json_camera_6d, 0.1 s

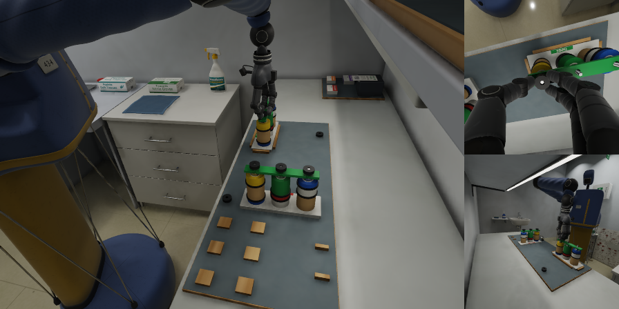R 114 -159 993, 8 83 56, 52 -51 69, 18, tips 0 -23 175, 15 18 178, -15 18 178. Camera 600, -8 -82 -56
{"arm": {"position": [0.114, -0.159, 0.993], "rotation": [-0.851, -0.234, 0.469, 0.518, -0.510, 0.686], "gripper": 0.018, "thumb": [0.000, -0.023, 0.175], "index": [0.015, 0.018, 0.178], "middle": [-0.015, 0.018, 0.178]}}

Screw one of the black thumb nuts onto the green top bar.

{"arm": {"position": [0.113, -0.157, 0.994], "rotation": [-0.560, -0.429, 0.709, 0.825, -0.366, 0.430], "gripper": 0.003, "thumb": [0.000, -0.010, 0.171], "index": [0.015, 0.005, 0.173], "middle": [-0.015, 0.006, 0.173]}}
